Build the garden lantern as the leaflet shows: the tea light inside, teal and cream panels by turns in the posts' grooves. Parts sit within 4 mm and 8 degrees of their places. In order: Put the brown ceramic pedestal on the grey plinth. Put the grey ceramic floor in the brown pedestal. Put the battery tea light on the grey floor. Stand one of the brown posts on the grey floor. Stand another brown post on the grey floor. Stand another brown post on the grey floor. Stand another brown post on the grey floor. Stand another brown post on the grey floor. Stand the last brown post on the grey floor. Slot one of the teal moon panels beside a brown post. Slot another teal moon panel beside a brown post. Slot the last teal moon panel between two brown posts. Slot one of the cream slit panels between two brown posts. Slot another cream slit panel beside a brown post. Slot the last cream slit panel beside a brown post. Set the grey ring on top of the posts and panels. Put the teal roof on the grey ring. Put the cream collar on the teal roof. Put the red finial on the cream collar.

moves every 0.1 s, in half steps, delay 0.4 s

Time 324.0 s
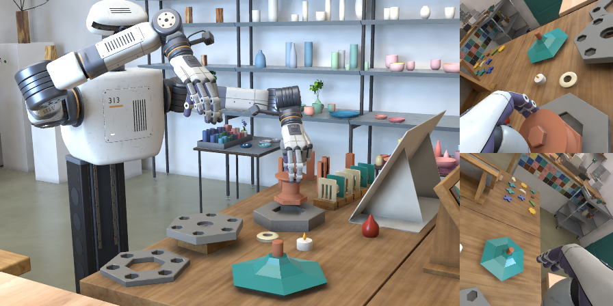C512 R483554604500600500562500422096t515488623i521606624m504606625r487607622l472604602e391536610 L539607668500600500487500599080t516500624i524405625m506405625r490458556l478459551e540571773

hold
hold
hold
hold
hold
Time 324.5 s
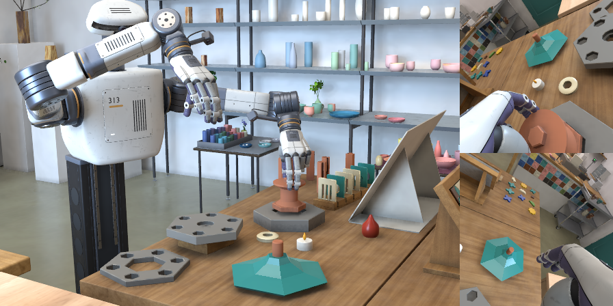C512 R483554604500600500562500422096t515488623i521606624m504606625r487607622l472604602e391536610 L538609662500600500487500599080t515501624i524405625m506405625r490458556l478459551e541572768

hold
L498496501500502498500
L498498501
L498502501
L498506501500500498500
L498508501
L498508501
L498508501
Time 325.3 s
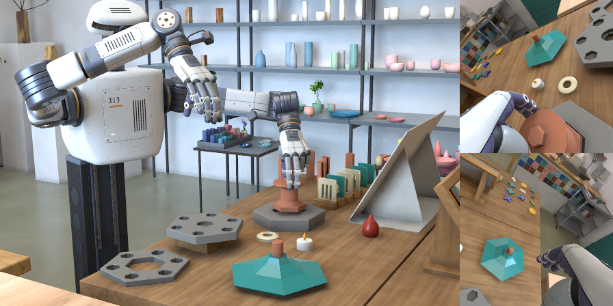C512 R483554604500600500562500422096t515488623i521606624m504606625r487607622l472604602e391536610 L538609663501600500488500599080t515501624i524405625m506405625r490458556l478459551e541572768

L500508502
L500510500
L500510500
hold
hold
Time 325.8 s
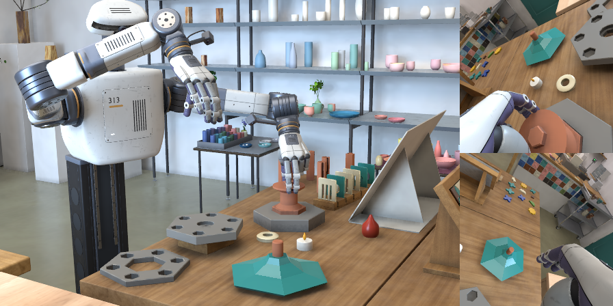C512 R483554604500600500562500422096t515488623i521606624m504606625r487607622l472604602e391536610 L538612663502600500488500599080t515501624i524405625m506405625r490458556l478459551e541573769

hold
Rr500499500
Ri501500500m501500500r500482501l500495503
Ri502500500r501452490l503467506
Ri502500500m502500500r502438461l507440489
Rr502456449l507442460
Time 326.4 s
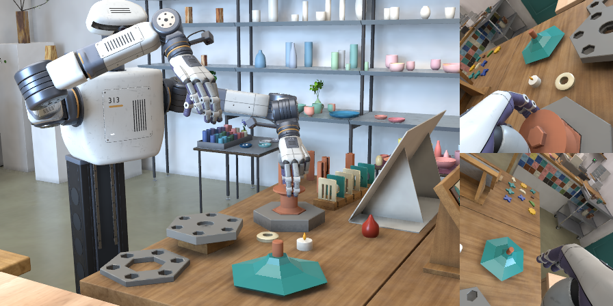C512 R483554604500600500562500422096t515488623i521606624m504606625r487607622l472604602e391536610 L538614663502600500488500599080t515501624i524405625m506405625r490458556l478459551e540574769

Rr501482461l502470454
Rr501498480l500494469
Rl501502489
Rt500504501i501494501m500495500r500500495l501501496 L500502500t502479500i499511501m500510500
R495510503500502500500t500512501i501485501m500488500r500500498 Lt501492500i500504500m500504500
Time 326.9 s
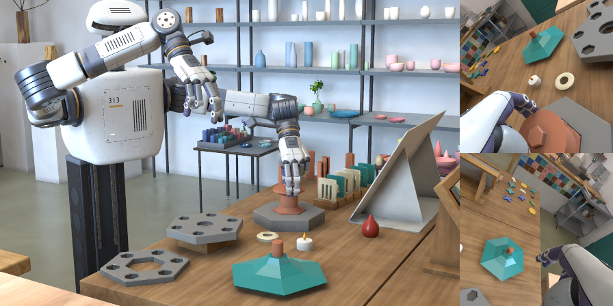C512 R483554604500600500562500422096t515488623i523606624m506606625r489541579l478538580e391536610 L538614663502600500488500599080t514501624i524405625m506405625r490458556l478459551e540574769

R490524508500504498500t500511501i500486501m500488500l500500499 L500500500t500501500i500499500m500499500
R482544514503510495500t500513500i500489500m500488500 L500498500t500503500i500497500m500497500
R475560518506518493500t500512500i500496500m500488500 L500492500t500505500i500495500m500495500
R470572521507526489500t500506500i500496500m500495500 L500480500t500508499i499495500m500491500r500502503l501502502
R468574523507532487500t500505500i500496500m500495500 L498466500500500502500m500494500r500502506l501502505
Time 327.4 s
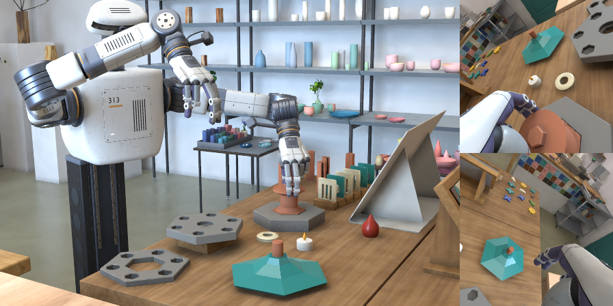C512 R482555604500600500561500421086t515496624i524595626m506598625r490540566l479539560e390537610 L538614663502600500488500599082t515501624i524405625m506404625r490458556l478459551e540574769

R468572523508534484500t500510500i500495500m500497500r500500499 L493448488500502506500i500496500r500502506l500501504
R470568521508534484500t500502500i500498500m500498500r500500499 L484436473500504510500t501501500r500500503l500499504
R470570521508534484500t500511499i500494500m500494499r500500499l500500499 L469450443498506518500r500500502l500500504
R472570522506536485500t500496500i500501500m501500500r500500501l501500500 L453480416498508526500r500500502l501501504
R472568522504536484500i500501500m500501500r500500501 L442512401499510531500e495518406
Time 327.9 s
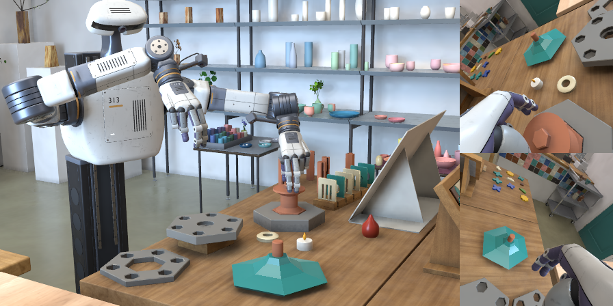C512 R476571609509600504545499411063t515508624i524585626m506586625r490540566l478539559e384544607 L537610663501600500488500599096t514511623i523398625m506396625r490460560l479461554e541573769

R472568522504534484500 L440530401498510533500r500500502
R470568521502534484500m500501500 L443544405498508533500r500500502
R471568524502534482500 L445552408498508533500
R473570524500534482500 L451554416499508529500
R471570524500536484500e506526501 L455554423500508525500
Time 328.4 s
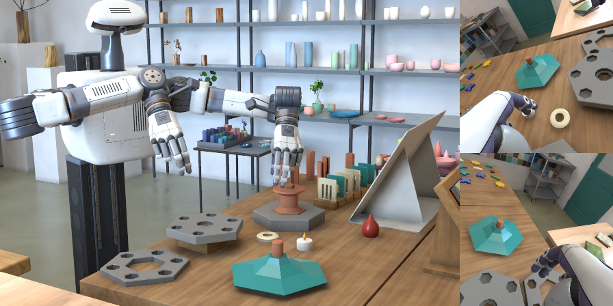C512 R469588615525597503516499401058t515511624i524584626m506584625r490540566l479539559e378554604 L527603645481598500495499600096t515511623i524395625m506396625r490460564l479461559e541573752

R471570526498534485500e512502501 L461546435500506518500
R471570526498532485500e518494502 L466538446499504514500
R473566524497524487500e518496502 L475528461500502508500
R477558519498518491500e518498502 L483520471499500504500
R482542514499512496500e516496502 L490512483500500502500
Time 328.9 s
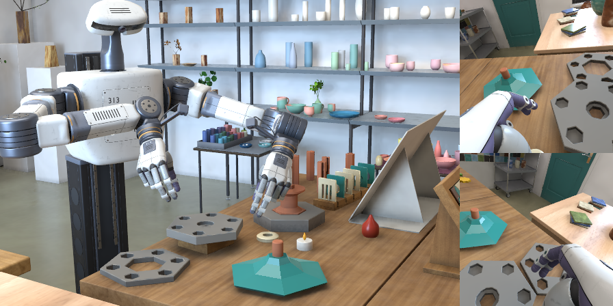C512 R463605620539592495487500401060t515509624i524584626m506584625r490540566l479539559e377564604 L513615624458591502502499600096t515511623i524395625m506396625r490460566l479461560e534583731

R487530511e510496500
R492516506500504500500e508500502
R497508503e500500498
hold
hold
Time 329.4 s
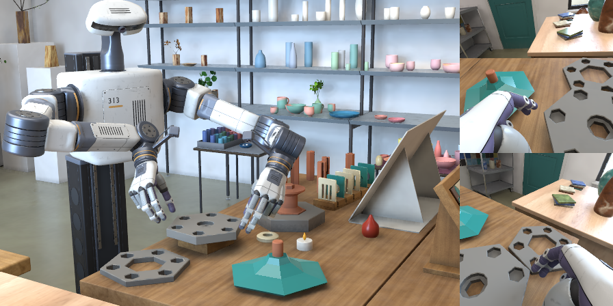C512 R457619625545588486470500405060t515509624i524584626m506584625r490540566l479539559e381563605 L508621616452588502504500600096t515511623i524395625m506396625r490460566l479461560e529587721

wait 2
R502512500e506490500 L500512500t500493501i500505501m500505500
R502526500e512490501 L500524500t500484501i500513501m500512500
R502536500e512496501 L500536500i500513500m500512500
R500538500 L502536499t500488500i500510499m500512500
R500534500 L500532498499500498500i500508500m500506500
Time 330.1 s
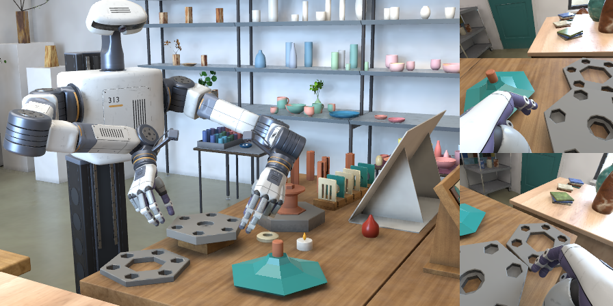C512 R456620625545588485469500405060t515509624i524584626m506584625r490540566l479539559e382563605 L508621616452588502504500600096t515511623i524395625m506396625r490460566l479461560e528587721

R500530500 L498530500t500496500m500505500
R502522499 L498522501t500497500i500501500m501500500
R506514500 L496514501t500492500i500502500m500503500r500500499l500500499
R513506499 L489506501t500499500i500501500m500503500r500500501l500499500
R517502498 L483502504t500493500i500505500m500505500r500500499l500500499
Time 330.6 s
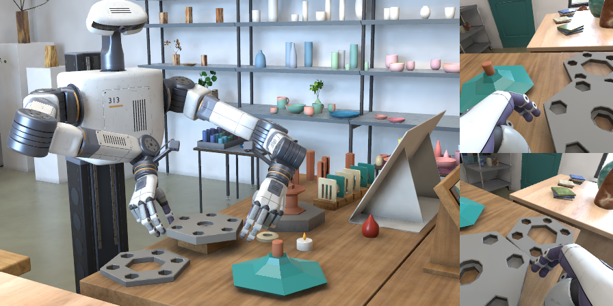C512 R457628625544588485469500405060t515509624i524584626m506584625r490540566l479539559e385564605 L508628616453588502504500600066t515493624i524412625m506411625r490460566l479461560e527590721

R516500496 L483500504t500503500i500501500m500502500r500500501l500500501
R513500497 L487500503t500503500i500499500
R515500498 L485500502t501505500m500499500
R517500498500500498500 L483500502t502505500
Rt504500500i501500500 L483500502t504506500
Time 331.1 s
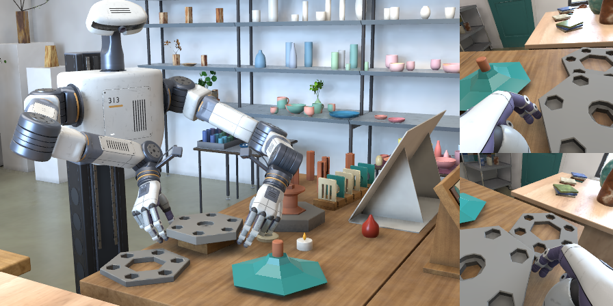C512 R459631625544588485469500405060t515509624i524584626m506584625r490540566l479539559e387566606 L506632616453588502504500600057t515488624i524416626m506415625r490460566l479461559e527592721

R511498499t506499500i502500500 Lt506506500
Rt508499501 Lt507507500i503498500
Ri503499500 Lt508507501
Rt509498501 Lt509507501
R509492498t510498500i503499500 L484494500t510507501i504498500
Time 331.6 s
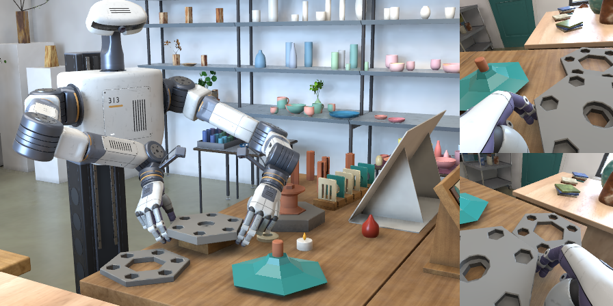C512 R461632624544588485469500405059t510511624i522585625m506584625r490540566l479539559e388566606 L505631617454589501503500600057t510488624i521416625m506416625r490460566l478461560e527592722

R511478499t511498500i503499500 L484480500t510507500
R513456499500498500500t512498500 L486458505t511507500i505498500e512478503
R518430502499494498500 L493432513500498502500t512506500i505497500
R531418510499488498500t513498500i504500500 L505422528500492502500
R549418518499484498500t514498500 L524420545500486500500t512506499i505497500
R564430524499480498500 L541432560500482500500i505496500
R575446529499476498500t514498501 L549448568500480502500
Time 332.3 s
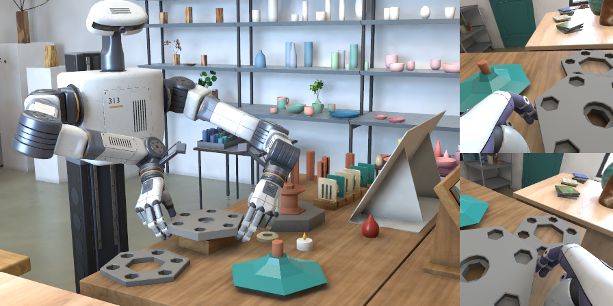C512 R461628624544589486470500405060t511510624i523584625m506584625r490540566l479539559e387564606 L506627617454589502503500600059t512490625i522417625m506416625r490460566l478461560e528591723

R579456532499476498500t514498501 L550462572500478502500t512507500e529480583
R580462534500476498500t515499501 L550466572500478500500e524478584
R580464534501476496500 L550468572500478500500e520474585
R582468535499474496500t515499500 L550470572500478500500i504495500e514480584
R584472535499474496500 L550474572500478502500e508482582
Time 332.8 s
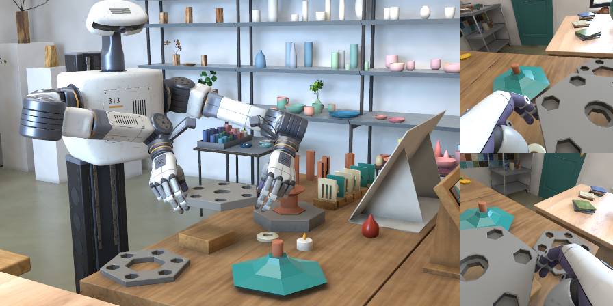C512 R472613630546589493485500401060t513509624i524584625m506584625r490540566l479539559e391555607 L518613630454589495487499599058t514490624i524417625m506416625r490460566l478461560e536584736

R587476538499476498500t506502500i500498500m500498500r500500499 L550480572500476502500
R587482540499476498500t503509499i499496500m500495499r500500497l500500498 L550488572500476502500t512507499
R589492541499476498500t502512499i499494500m500494499 L550496572500476500500i503495499
R586502542500476498500t504509500i501495500m500497500r500500497l501500497 L550504570500478500500
R584506544501478496500t506504500i502496500m500501500r500500497 L551508566500480500500
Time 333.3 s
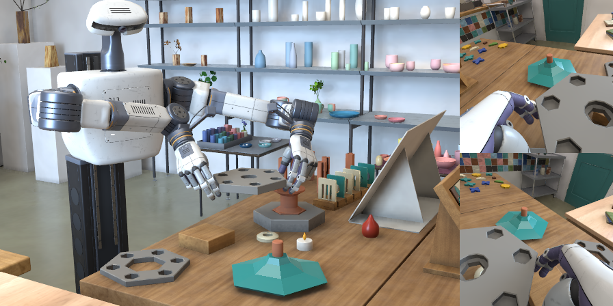C512 R489607638546588504507501400061t514509625i524584625m506584625r490540566l479539559e400552610 L535607648456589485467499594059t515490624i524416626m506416625r490460566l478461560e540579757

R576508542499482496500t507501501i502497500m500503501r500500497l501500498 L546512557500484500500t509507500i502495500
R566508539499486498500t507499501l500500498 L540512547500488500500
R551506533499490498500t507499501i502497500m500502500r500501499l500501499 L529508534t508507500
R538502528t508499501i502498500 L517504523498496500500t508506500
R524500520t507499501m500501500r500501501l500500501 L506500510
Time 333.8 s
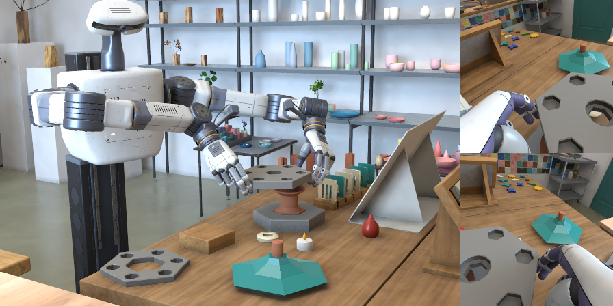C512 R508609647545588513525501403053t508515623i521585625m506580625r490540562l479539556e413553616 L550608665460589477449499586060t517491624i525416625m506416625r490460566l478461560e539575776

Rm500501500r500500502l500500502 L498496501500500500500t507505500i502496500
R508492510t508499500 L491494496
R506492508m500501500r500500502l500500502 Lt507504500
Lt504502500i501499500m500501500
Rt508498501 Lt501494500i500503500m500504500r500500499l501500499
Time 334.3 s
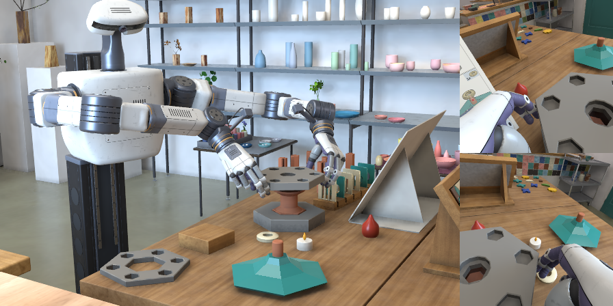C512 R517612652545588515530500405057t507512624i521585625m506583625r490541561l479540555e421555622 L558611673462589475444500583062t516492624i524415625m506416625r490460566l478461560e537574784

R506492510 L491496496t500488499i499507500m500506499r500500497l501500497
R505494512500500500500r500500501 L493498496498504501500t502487499m500506499
R505494512500502500500 L493498496t503492499i501505500m500502499r500500497l501500497
R505496512500502500500l500500501 L493498496498504501500t504498500i502503500m500498500r500500497l501500497
R504498509500502500500 L493498494t504502500i502502500
R502500507 L491500494t504503501i502502500m500497501r500499497l500499498
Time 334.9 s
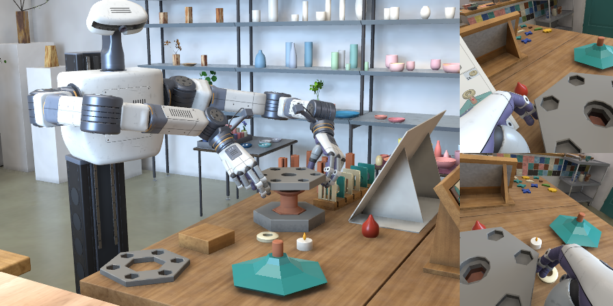C512 R518612653545588515530500405058t508511623i521584625m506583625r490541564l479540558e422555622 L558612673462589475445499583055t512488624i522416625m506419625r490460565l479461559e537574784

R503504505 L491504496t504504501i502501500m500497501r500499499
R503506505 L491506496l500499500
R505504505i502500500 L491504496t504503500r500499501l500500502
Lt504503500r500500502
Li502500500r500500502l500501502
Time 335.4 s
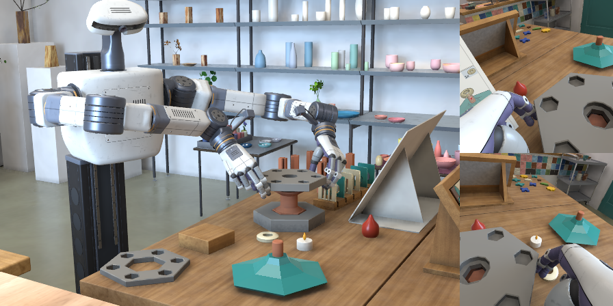C512 R518613654544589514528500404058t509511624i521584625m506583625r490541565l478540558e423556623 L559613673460589475446499584051t511484624i521416625m506419625r490460561l479461555e537575783

Lt504504501r500500502
Lm500499500l500500501
R505494505 L490494498500502500500r500500501l500500501
R503498505503498497500 L490496498502502500500r500500501
R503500505 L488496497502500499500
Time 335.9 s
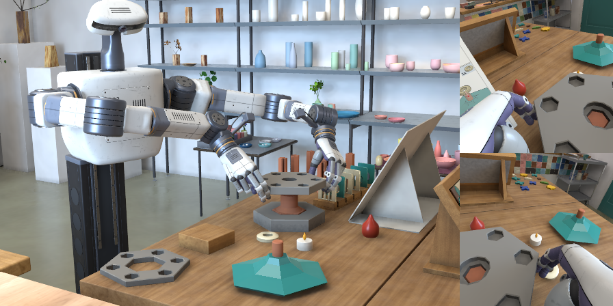C512 R518615654544589514528500404058t508511624i521584625m506583625r490541565l478540558e423557623 L558615673460589475446499584054t511486624i521416625m506417625r490459563l479461557e537576783

R503502505 L489498495r500500501
L491498496l501500501
R505496505
hold
hold
R494494500 L500496500
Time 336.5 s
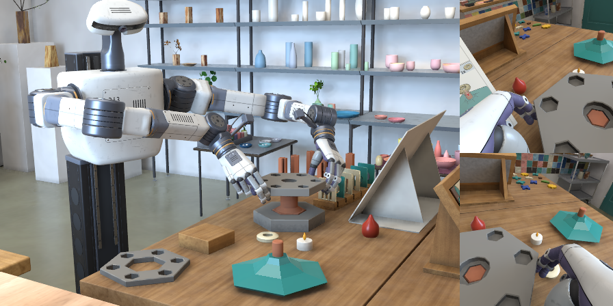C512 R518616653545588515529501404058t508511624i521584625m506583625r490541565l478540558e422558623 L558616673461589477445498584055t511486624i521416625m506416625r490459564l478461558e537575783

R484494496t507498501i502501501m500502501 L509496506t504505500i502499500m500499500
R479494493t506496500i502503500m500503500r500500501l501499501 L516496508t504507500i502497500m500497500r500500501l500500501
R480496491t503495500i501504500m500504500 L520496511t502507500i501496500m500496500
R484498492m500503500 L516498508r500500501
R489496493 L513496505m500498500
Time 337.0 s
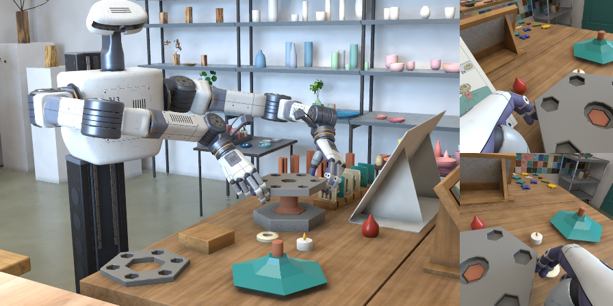C512 R517616653545588515529501404058t511511624i522584625m506584625r490541565l478540558e422558622 L559616673461589477446498584055t512487625i522416625m506416625r490459565l479461558e537576783

R495480497 L508484502i500499500
R492462498 L504468501e504482499
R476444490500500502500 L500444502e504478499
R454436476499500504500 L498424500500502500500
R429436464498500508500 L494408482501506496500
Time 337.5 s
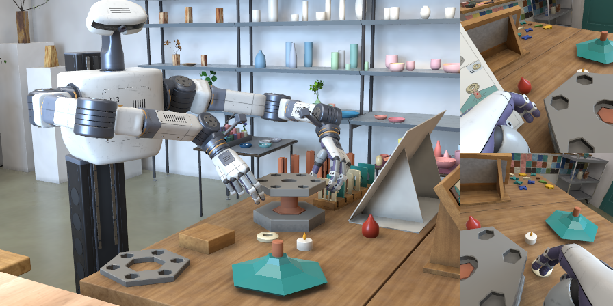C512 R513615651545588515529501404067t515506624i524588625m507588626r490541566l479539559e419557620 L562615675461589477446498584067t515495625i523412625m506412625r490459566l479461559e537575783

R410446455498498510500 L487408462503510495500
R403452451497500514500 L476428430507516489500
R402454449496500516500 L470456406508522485500
R401454451494500515500 L464484390507526481500
R402452449494500515500 L462498387507528479500e504490386
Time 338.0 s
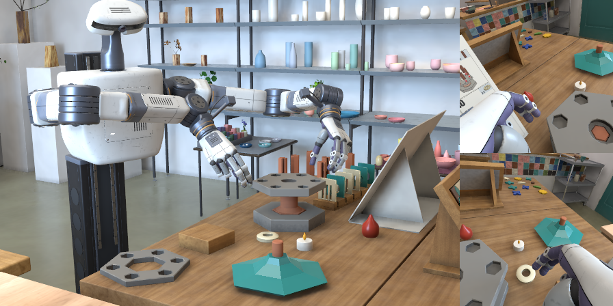C512 R502601646542589514529501404068t515506624i524588625m507588626r490541566l479539559e410549615 L562598673462590478448499585068t515495625i523412625m506412625r490459566l479461559e538571781

R401454451496500517500 L460512389507528479500
R401454451496500517500 L463522392505528479500
R401454451496500517500e399470500 L464540396503528478500
R403454451494500515500 L466552403501528478500
R403454451494500517500 L468566414501528478500
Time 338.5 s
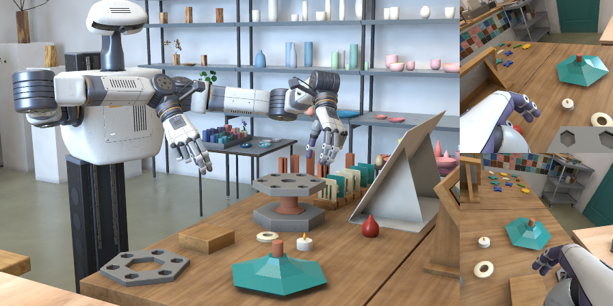C512 R478589634532594510529501404068t515506624i524588625m507588626r490541566l479539559e387540608 L554591650471595491466499594068t515495625i523412625m506412625r490459566l479461559e542570756

R401454451496500517500 L470574420501528480500
R401452451496500517500 L474578432500524482500
R401454451496500516500 L478574441498520483500
R401452451494500515500 L483564452497514487500
R403454451494500515500 L486554464498508491500
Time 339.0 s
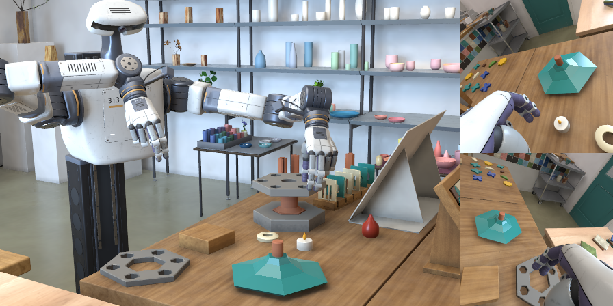C512 R452578621518598506529500404068t515506624i524588625m507588626r490541566l479539559e362534608 L547603626488599499490500600068t515495625i523412625m506412625r490459566l479461559e537571731

R410458455495500513500e427508527 L490538473499504496500
R418462459497500512500 L492530482
R430468466498500508500 L499516489500502500500
R443474471
R458480479499500504500
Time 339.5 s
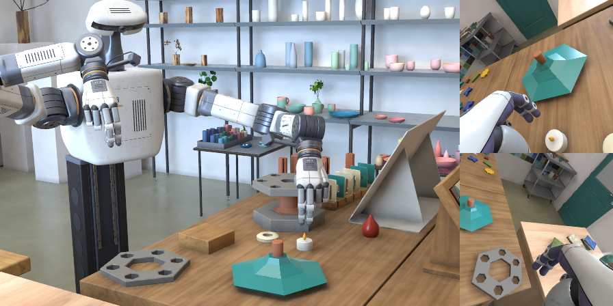C512 R427566609505600502529500404068t515506624i524588625m507588626r490541566l479539559e339536613 L542619613499600499504501600068t515495625i523412625m506412625r490459566l479461559e530577718

R471486484
R485492492
L500500500
hold
hold
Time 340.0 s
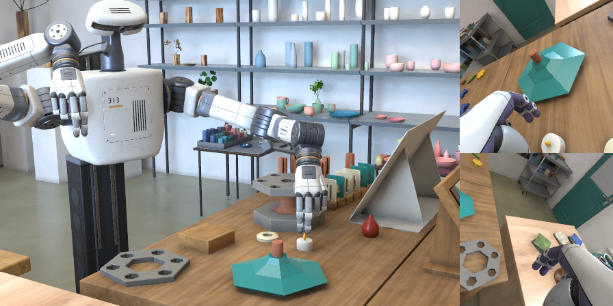C512 R412560601500600501529500404068t515506624i524588625m507588626r490541566l479539559e326539618 L542622611499600500505500600068t515495625i523412625m506412625r490459566l479461559e528579715

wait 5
L502514499t500496500i500506500m500505500
L504526499500500498500
L504536499500498498500t500496500i500506500m500505500e497510497
L502536499t500496500i500505500m500505500e498508500
L502534500t500496500i500505500m500505500
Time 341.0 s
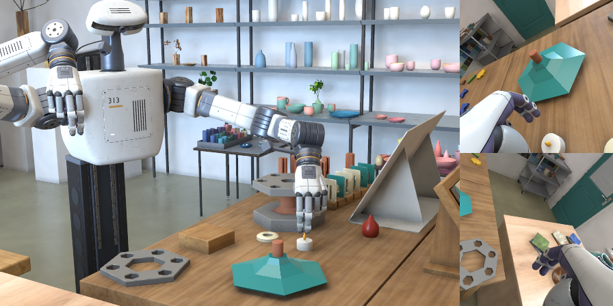C512 R411559600500600500529500404068t515506624i524588625m507588626r490541566l479539559e325540619 L542622611499600500505501600068t515495625i523412625m506412625r490459566l479461559e528579715

L502530500t500496500i500505500m500505500
L502520500t500496500i500505500m500505500
L500514500t500496500i500504500m500505500
Lt500496500i500504500m500505500
Lt500496500i500504500m500505500
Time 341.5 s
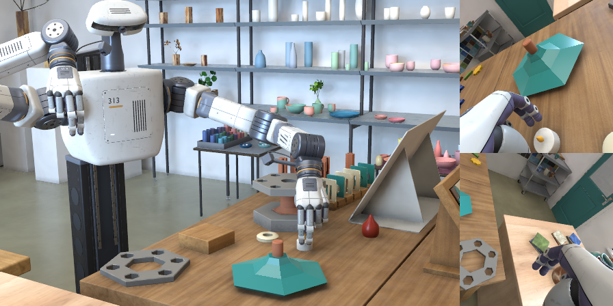C512 R411559600500600500529500404068t515506624i524588625m507588626r490541566l479539559e325540619 L543630611500600500504500600052t515488625i523422625m506421625r490459566l479461559e527581714

Lt500495500i500504500m500505500
Lt500495500i500504500m500505500
Lt500495500i500504500m500505500
Lt500495500i500504500m500505500
Lt500500499i500501500m500500499
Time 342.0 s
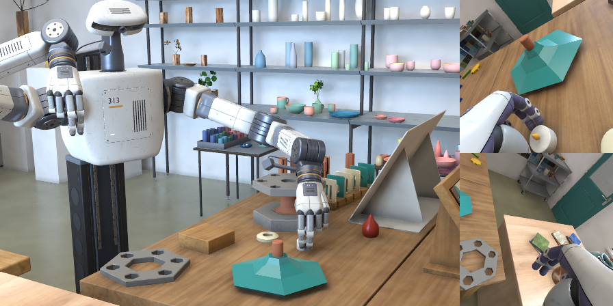C512 R411559601500600500529500404068t515506624i524588625m507588626r490541566l479539559e325540619 L543633611500600500504500600039t515483625i523428625m506428625r490459566l479461559e526583714

Lt500495499m500502499
Lt500490498i500502499m500504498r500500497l500500498
Lt501488498i500504499m500505498
Lm500506498l501500497
Li499505499r500500497
Ll501499498
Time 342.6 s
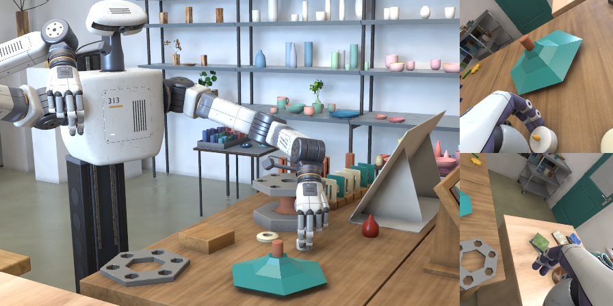C512 R411559601500600500529500404068t515506624i524588625m507588626r490541566l479539559e325540619 L543633611500600500504500600033t515480624i524431625m506432625r490459566l479461559e526583714

L500494500r500500497l500500498
L500480498
L500458500500498500500r500500497l500500498
L499436504500494500500
L499416514500490500500r500499497l500499498
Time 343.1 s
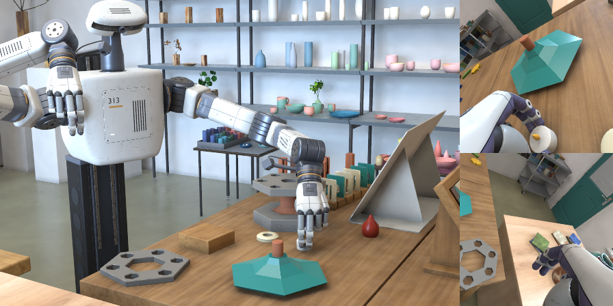C512 R411559600500600500529500404068t515506624i524588625m507588626r490541566l479539559e325540619 L543633611500600500504500600031t515478624i523432625m506432625r490459561l479460556e526583714

L499404529500486500500
L496402549500484500500
L493412568500482500500r499499499l500499499e540462570
L491428584502482500500e539466582
L493442595501482502500e535476591
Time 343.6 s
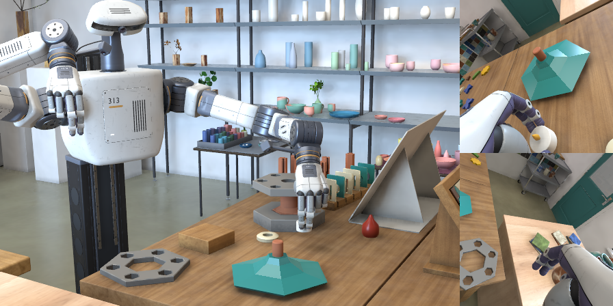C512 R411559600500600500529500404068t515506624i524588625m507588626r490541566l479539559e325540619 L543619612500600500499500600031t515478624i523432625m506432625r491459557l479460553e529578716

L491462603501482502500e529488598
L491480609500482502500e525492607
L490496607500482500500
L490504597501486502500
L492508582501488502500
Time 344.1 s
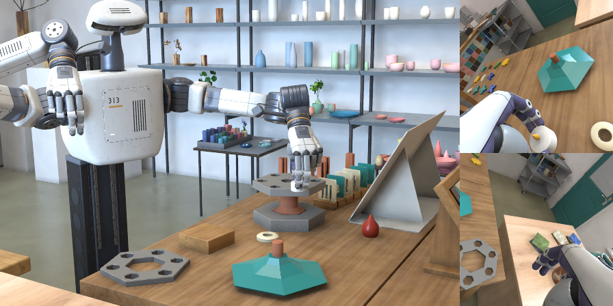C512 R411559600500600500529500404068t515506624i524588625m507588626r490541566l479539559e325540619 L541600631500600499484501599031t515478624i523432625m506432625r490458556l478459551e538570734

L493514568
L495512552502496500500
L497510538
L498506524500498500500
hold
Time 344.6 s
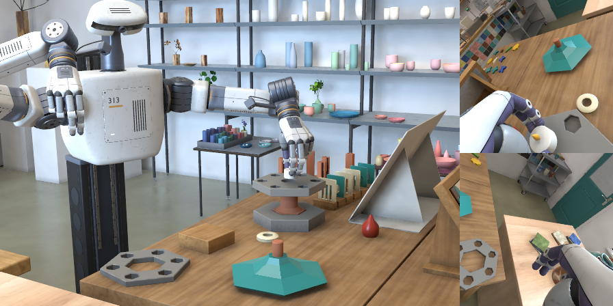C512 R411559601500600500529500404068t515506624i524588625m507588626r490541566l479539559e325540619 L538599655500600499471501596031t515478624i523432625m506432625r490458556l478459551e542569758

hold
hold
hold
L502506500
L501510502
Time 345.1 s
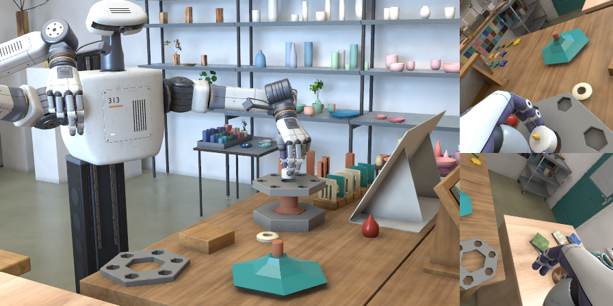C512 R411559601500600500529500404068t515506624i524588625m507588626r490541566l479539559e325540619 L538601662500600499469501595031t515478624i523432625m506432625r490458556l478459551e541569767

L501514502501500502500
L502512500
L502512500
L500512500
L500512500
L500512500
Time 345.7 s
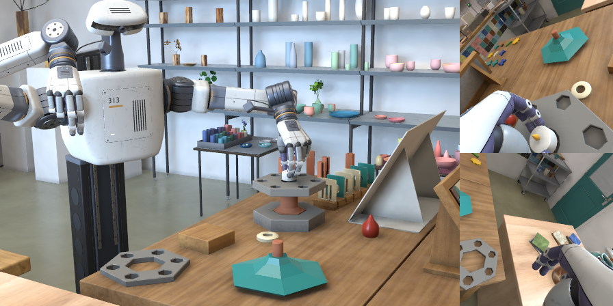C512 R411559601500600500529500404068t515506624i524588625m507588626r490541566l479539559e325540619 L538603663499600500469500595031t515478624i523432625m506432625r490458556l478459551e541570767

L500512500
hold
L500500500
hold
hold
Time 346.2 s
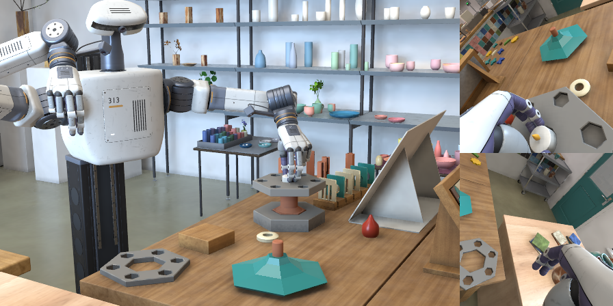C512 R411559601500600500529500404068t515506624i524588625m507588626r490541566l479539559e325540619 L538606663499600500470500595031t515478624i523432625m506432625r490458556l478459551e541571767

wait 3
Lt500491498m500505499r500499499
Lt500495500i500502500m500502500r500499500
L500498500t500501500i500499500m500499500r500501500
L500494500t500502500i500497500m500497500r500501500
L500490500t500504500i500495500m500496500
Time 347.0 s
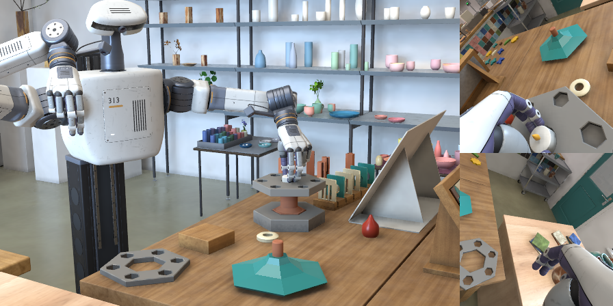C512 R411559600500600500529500404068t515506624i524588625m507588626r490541566l479539559e325540619 L538606663499600500470500595031t515478624i523432625m506432625r490458556l478459551e541571767

L500480500t500507500i500492500m500490500r500501502l500501501
L501470504t500504500m500492500r500501506l501503503
L509458523500498500500l500502505
L519454546500496500500i500498500
L533468574500492498500r500500502l500500502
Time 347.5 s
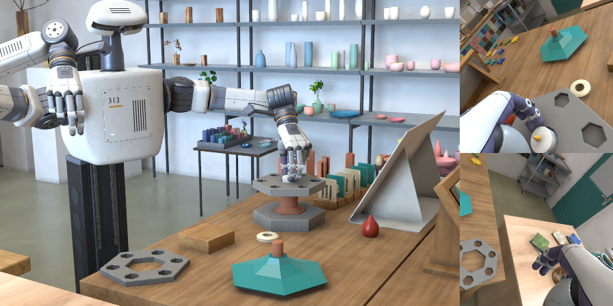C512 R411559600500600500529500404068t515506624i524588625m507588626r490541566l479539559e325540619 L538604663499600500470500595038t515482624i524428625m506429625r490459556l478459551e541571767

L541486593500488500500r500500502l501500502
L545506602500486500500r500500502
L546516604500484500500r500500502l501500502
L546522604500484500500r500500502l500500502
L546522604500484500500r500500502
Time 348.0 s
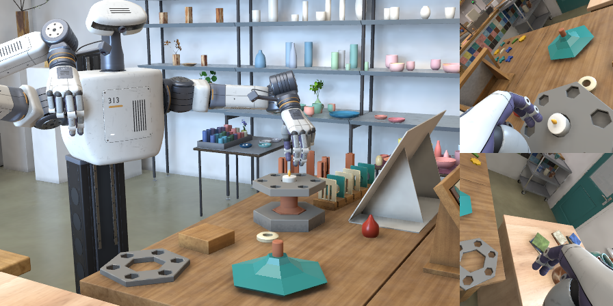C512 R411559600500600500529500404068t515506624i524588625m507588626r490541566l479539559e325540619 L543596673499600500466500594048t515485624i524422625m507422625r490460563l478461556e540567775

L547522602500484500500
L546522604502482499500
L545522602502482499500
L545522602500484500500
L542520595500486500500e449476555
